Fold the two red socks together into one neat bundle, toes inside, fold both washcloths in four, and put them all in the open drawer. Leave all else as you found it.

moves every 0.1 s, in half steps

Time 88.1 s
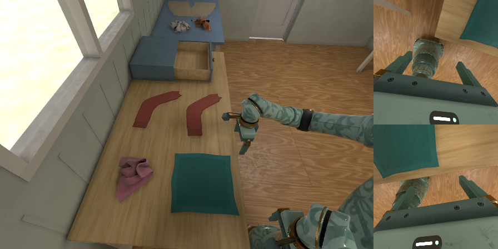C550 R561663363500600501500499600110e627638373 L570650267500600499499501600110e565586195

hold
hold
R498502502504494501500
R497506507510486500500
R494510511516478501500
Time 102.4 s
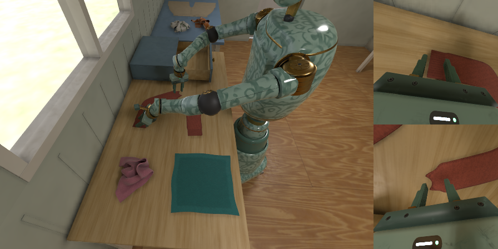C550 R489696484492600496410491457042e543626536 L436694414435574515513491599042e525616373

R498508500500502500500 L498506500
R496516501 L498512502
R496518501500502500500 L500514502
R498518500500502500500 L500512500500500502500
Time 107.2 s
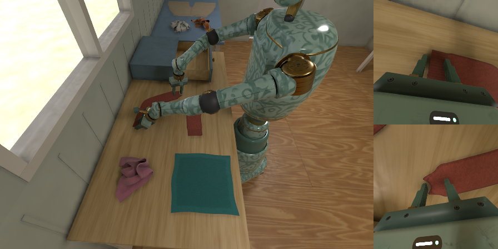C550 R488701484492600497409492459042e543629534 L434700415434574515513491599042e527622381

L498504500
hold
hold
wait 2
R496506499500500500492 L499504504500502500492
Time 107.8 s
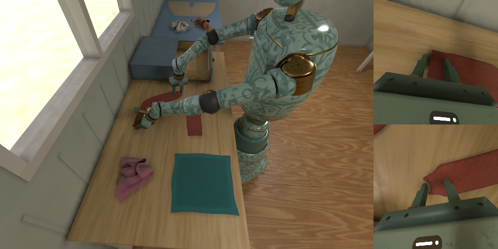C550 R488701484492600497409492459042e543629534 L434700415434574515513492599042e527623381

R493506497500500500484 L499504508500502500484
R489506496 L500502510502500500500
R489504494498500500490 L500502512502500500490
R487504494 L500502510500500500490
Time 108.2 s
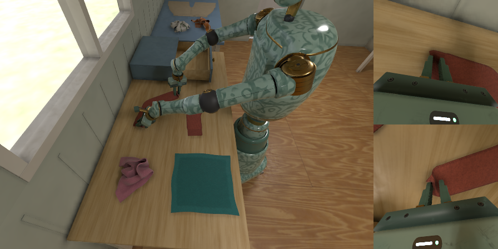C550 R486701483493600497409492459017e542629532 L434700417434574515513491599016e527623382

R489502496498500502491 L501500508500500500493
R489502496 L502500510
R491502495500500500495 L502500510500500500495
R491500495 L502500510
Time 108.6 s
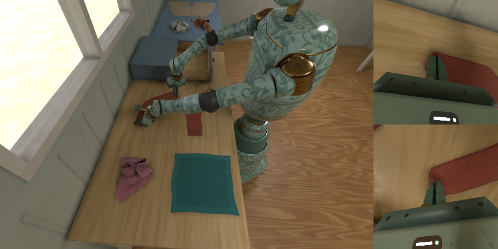C550 R484701483492600497409492459004e541629530 L434700419434574515513491599003e527623383

R493500497 L501498506
hold
hold
R500500500 L500500500
hold
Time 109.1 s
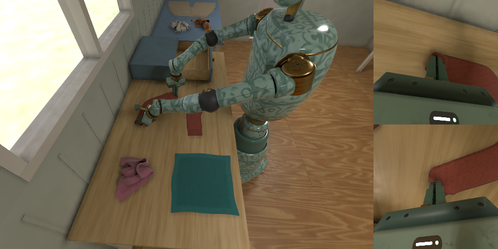C550 R484701482492600497409492459004e541629529 L434700419434574515513491599003e527623384

R500498500 L502498500
R504488501 L508488499500500498500
R510476500 L516476497499500494500
R520456498500498500500 L530458495500500490500
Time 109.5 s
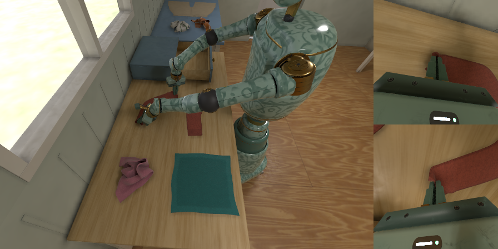C550 R484699482492600497409491459004e541627531 L436697419436575515513492599003e526620380

R530442497 L543442492500498488500
R542436497502496498500 L557436488499496482500e490428435
R554440495501494496500 L567440488498496476500e496428444
R562446495501492496500 L577448486497494472500e501436451
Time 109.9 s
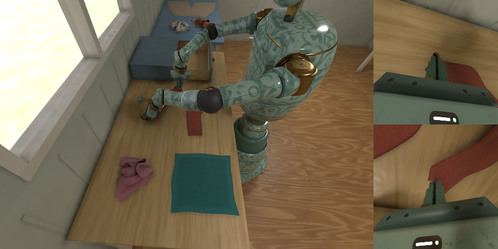C550 R491687482492600497410492457004e542622539 L445686417443581514510491599003e524605366

R568450494503492495500 L583454485494494468500e505442460
R574456495503492495500 L585460485496494466500e506448466
R575460497501492496500 L587464487496494466500e507452472
R575474501501494496500 L591476488496494466500e508460476
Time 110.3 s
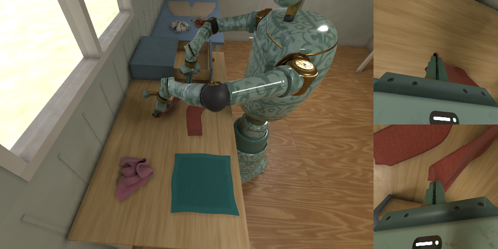C550 R506677481494600498412494452004e544616546 L463676415461592510504491600003e526594358

R576484505501494496500 L594488493498494466500
R579496508501492496500 L599500495500494467500
R577504511500492498500 L599506497503494469500
R577510511500494498500 L597512495503494471500
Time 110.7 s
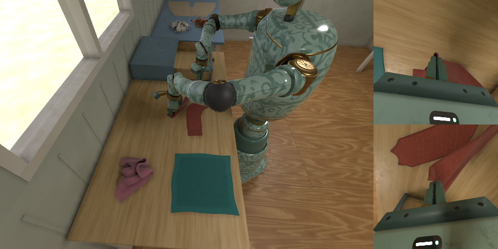C550 R522674482496600498415496448004e548615552 L483674413482598508498491600003e528590352

R576516507500494498500 L592520494505496473500
R568530496498496502500 L581534488509498480500
R560546485497498505500 L570548482514498487500
R555558478495498505500 L561558477519498493500
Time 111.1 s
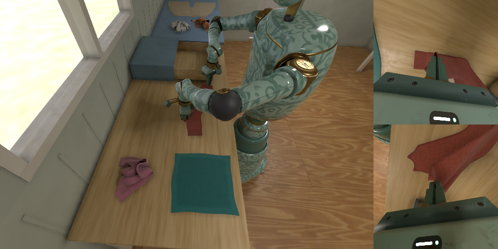C550 R538680483495600497417494445004e552620555 L501680412498599513494487599003e532593345

R552564474495498505500 L554564474522500498500
R548564473495500507500 L548564475520500500500
R544558476495500507500 L544560476520500500500
R534544484495500505500 L533544482516500501500e529528468
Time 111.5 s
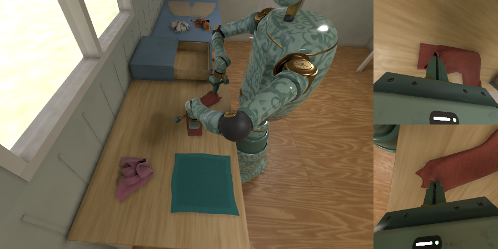C550 R550695477490599493418488444004e557632552 L514695406499595530493470595003e541604334

R520528488497500505520 L523528490510500500521
R502514489 L511512504
R490502490 L502500514
R491498494 L498496513
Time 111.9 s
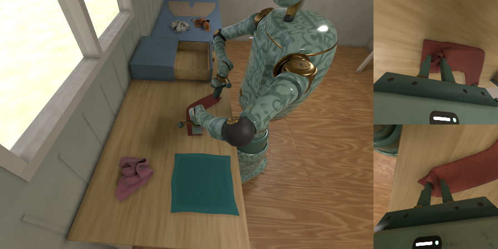C550 R551699475488599492418486445024e558635550 L517698406499594534493466594024e542606333

hold
L500498500
hold
hold
hold
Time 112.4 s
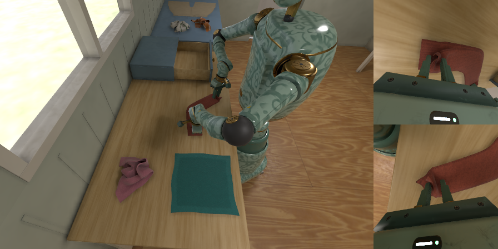C550 R551699474488599492418486445024e558635550 L516698407499594534493466594024e542606333

R503498504 L501498496
R507496507 L500496490
R516494509 L501494484
R521490515 L502490475
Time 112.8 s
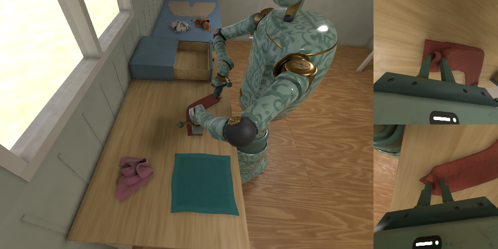C550 R552698476488599492418486444024e558635551 L516697405499594534493466594024e543605331

R523482516 L501482469
R523474516500500498524 L500474465500500500523
R512470512502500498500 L499464462494502501500
R499470504504498497500 L499460458490504502500
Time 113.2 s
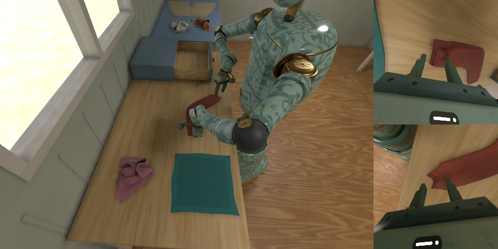C550 R556693479489599492418486445048e560632555 L517692397499594533494467594047e548602326

R487480498503498495500 L497468462488504502500
R482492493503498495500 L497480472488502500500
L498490486
R496500499 L499498496
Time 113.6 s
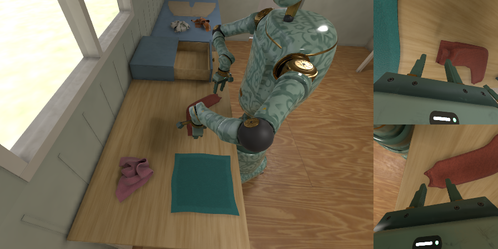C550 R554690478492599494418490443048e556630553 L516687391499597526496474597047e551598323

R500500500
hold
R500502500
R498508502
R499518506500498500500
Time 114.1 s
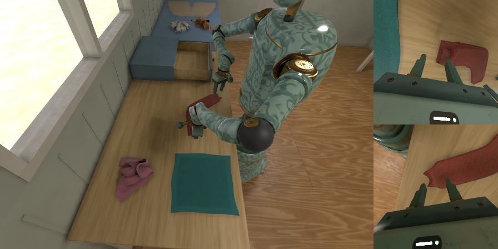C550 R553691478491599494418489443048e556630553 L516687391499597526496474597047e551598323

R499528508
R497534507500498500500
R498532502500498500500
R500524500
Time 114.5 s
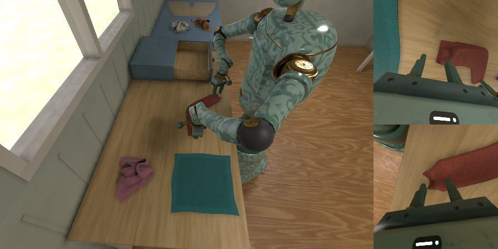C550 R553697480492599494419490442048e559633554 L516687391499597526496474597047e550598324

R500516500
R500510500
R500508500
R500508498
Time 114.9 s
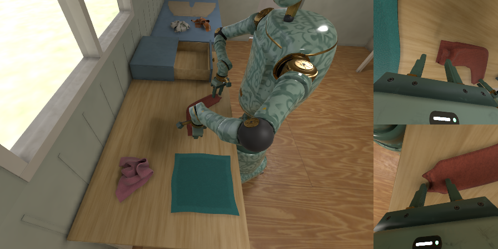C550 R553700480492599494420490442048e560634554 L516687391499597526496474597047e550598324

R500506498
R500506500
R500506500
R500506500500500500491
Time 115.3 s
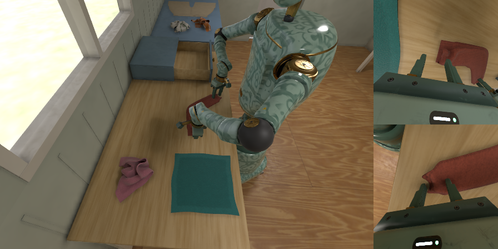C550 R553702479492599494420490441048e560635553 L516687391499597526496474597047e550598324

R496506499
R493504495498500500482
R488502492
R490502492500500502490
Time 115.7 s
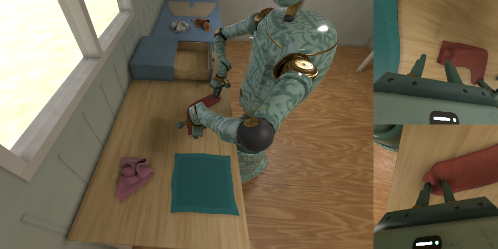C550 R552702479492600494420490441029e559635553 L516687391499597526496474597047e550598324

R491502494
R491502494500500500490
R491502494
R491502494500500500495
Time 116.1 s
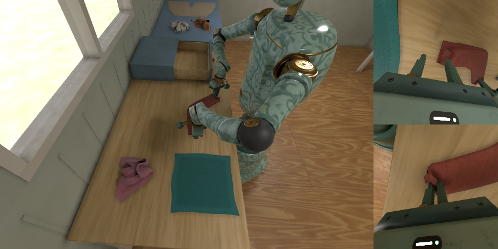C550 R550702477492599494420490441009e558635551 L516687391499597526496474597047e550598323

R491502495
R493500497
hold
R498502498
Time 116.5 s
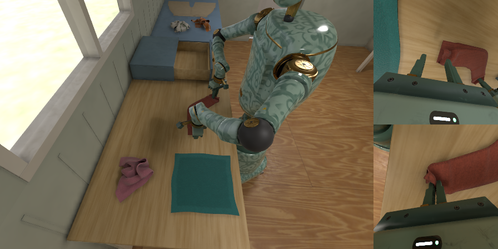C550 R548702476491599494420490441005e557635550 L516687391499597526496474597047e550598323

hold
hold
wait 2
R500488500502498498500
R498474498505494495500
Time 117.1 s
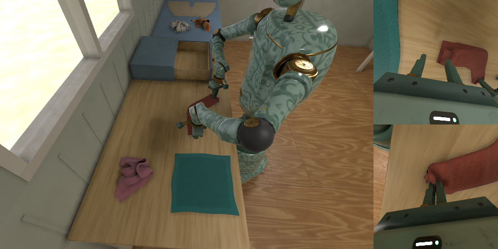C550 R548701476492600495420490441005e557634550 L516687391499597526496474597047e550598323

R492456491511492492500
R485440486516488489500
R478434478518486487500
R470438471518486485500
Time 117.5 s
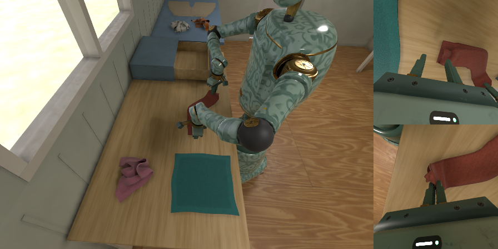C550 R545689473499600504424502435005e545626542 L516687391499597526496474597047e550598324

R463448462518486485500
R456456457518486485500
R453470452518486485500
R450486448517486483500
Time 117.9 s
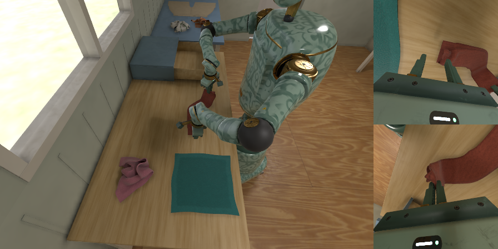C550 R536680463510598518433520429005e534616525 L516687391499597526496474597047e550598324

R450504448517486483500
R452520450515486483500
R458538457514486485500
R463552462514488485500
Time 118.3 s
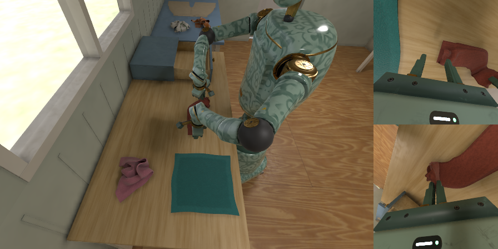C550 R526683453520593531444537426005e532616503 L516687391499597526496474597047e550598324

R472562470510490488500
R480564479508492490500
R490552490505494495500
R495536497502496500523
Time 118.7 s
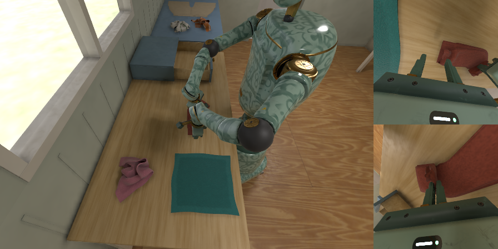C550 R522694448526588539452547426005e536624488 L516687391499597526496474597047e550598324

R503516508500498500500
R509498515
R508494513
hold
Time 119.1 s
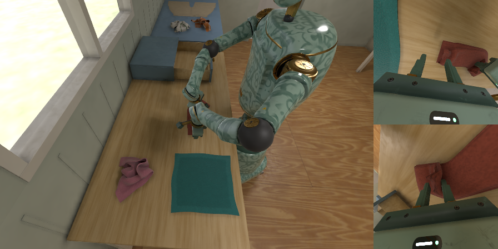C550 R523696450526588539453547426028e536625490 L516687391499597526496474597047e550598324

hold
R500500500
hold
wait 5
R497498496 L500500502
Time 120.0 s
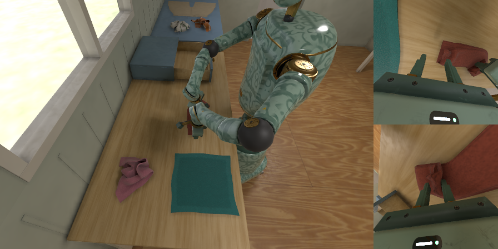C550 R523696450526588539453547426028e536625490 L516687391499597526496474597047e550598323

R494496491 L501500504498502500500
R489494482 L501502506
R483490475 L499502508496500501500
R481478473 L500504510
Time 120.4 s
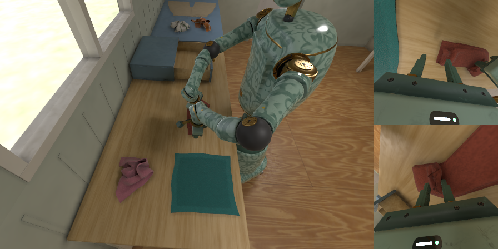C550 R520695446526588539453547426028e537624485 L516687392499597524496476597047e549598325

R481466475 L500502512496500501500
R484446480 L502502512496500501500
R488432490498500502530 L502502512496500499500
R495436517493500505500 L500504512496498499500
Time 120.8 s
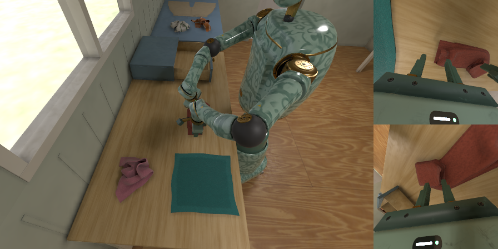C550 R517684441525589539452546425036e536618482 L516688395499598521496479598047e546598327

R502450546487500508500 L500504512496498501500
R511466575484500511500 L500502514496500501500
R518476590480500512500e496500649 L502502512496500501500
R519482596478502512500 L502502512496500501500
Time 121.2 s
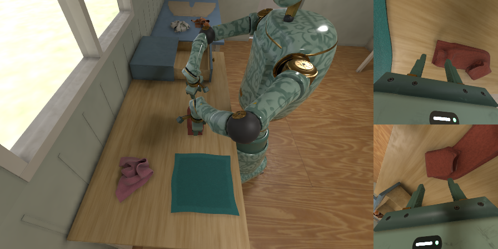C550 R518676453518594530450535421058e531613508 L516689397499598519495481598047e543598330

R519484598478502514500 L502504512496500499500
R519482598480500514500 L500504512496500499500
R519482596480500512500 L500502510496500501500
R519482596480500512500 L500502510496500501500
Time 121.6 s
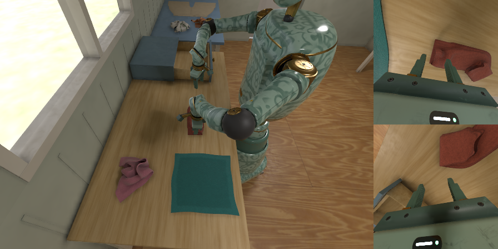C550 R522672473508599514447516417058e539615538 L516690400499599515495484599047e540598333

R519482596480500514500 L500502512496500501500
R519482596478500514500e601508612 L500502512496500501500
R519482594478502512500e614504604 L502502510496500501500
R518482592480502512500 L501502508
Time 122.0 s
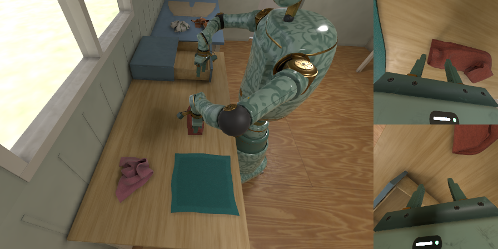C550 R525668494498600497446496416058e560616564 L516690402499599513495487599047e538598337

R517482584484500513500 L501502506498500498500
R511486563488500510500 L501502504
R507492539491500506500
R503496520
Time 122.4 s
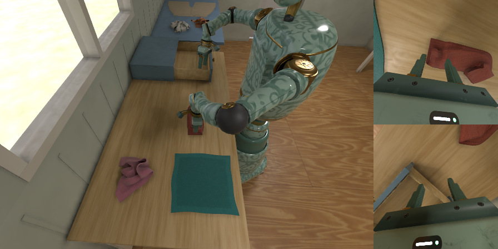C550 R528664511490598484447481417058e578611576 L516691403499599511495489599047e537598338

hold
hold
hold
L502504500
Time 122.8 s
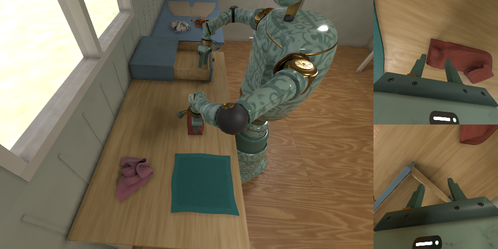C550 R528664512490598484447481417058e579611576 L516691403499599511495489599047e537598338

R500500500 L504514499500504500500
L506524501500508500500
L506532501500508500500
L506534501500506502500
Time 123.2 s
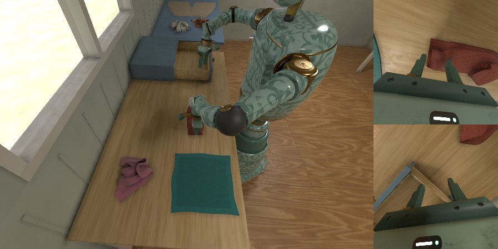C550 R528664512490598484447481417058e579611576 L517696403500599511500489599047e536601339

L504528501
L502520500
L498514500500500500500
L500510500
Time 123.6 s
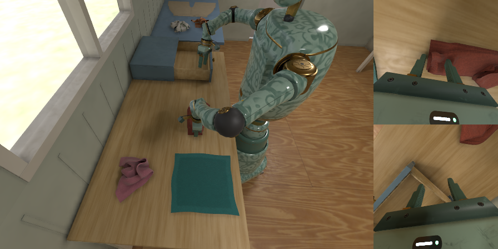C550 R528664512490598484447481417058e579611576 L518701404500599511501489599047e536605340

L500506500
L500506500
L500506502
L500508502
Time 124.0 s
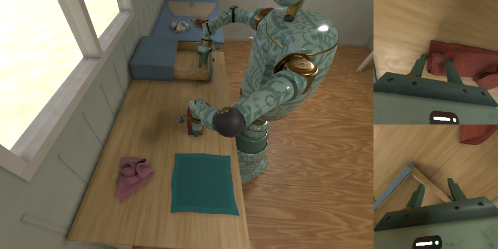C550 R528664512490598484447481417058e579611576 L518701404500599511501489599048e536605341

L500506500
L501506504502500500490
L501504508
L500504514502500500489
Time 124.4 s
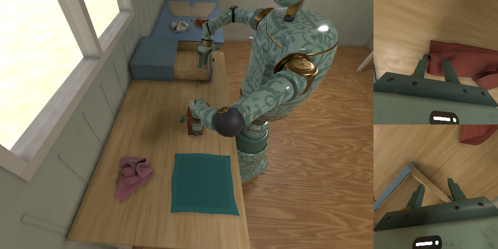C550 R528664511490598484447481417058e579611576 L518701404500599511501489599029e535605341

L500502514
L500502512502500502490
L500502512
L500502512500500500490
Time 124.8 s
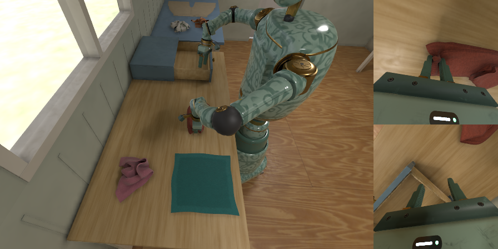C550 R528664512490598484447481417058e579611576 L518701407499599511501489599010e535606343

L500502512
L500502510500500500495
L501502508500500500495
hold
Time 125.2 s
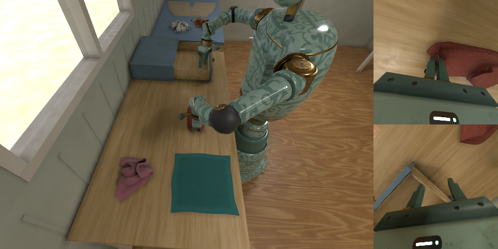C550 R528664512490598484447481417058e579611576 L518701409499599511501489599006e533606344

hold
hold
L502488502498502500500
L503472506494506503500
L504452511489512506500
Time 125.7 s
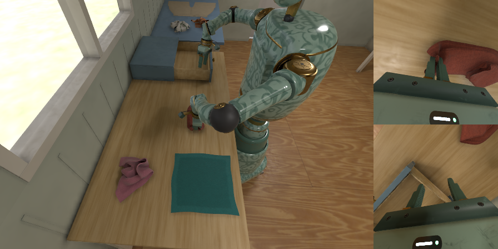C550 R528664512490598484447481417058e579611576 L518700409499600510502490599006e533604345

L505436519483516509500
L507426529481516509500
L511426539481518509500
L513432549479518508500
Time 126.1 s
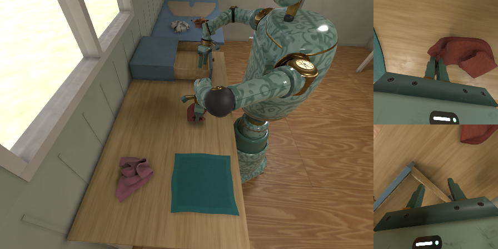C550 R528664512490598484447481417058e579611576 L519684415492600497516504599006e528593354

L514440556477518508500
L515452564477518508500
L518464570477518508500
L519482574477520508500
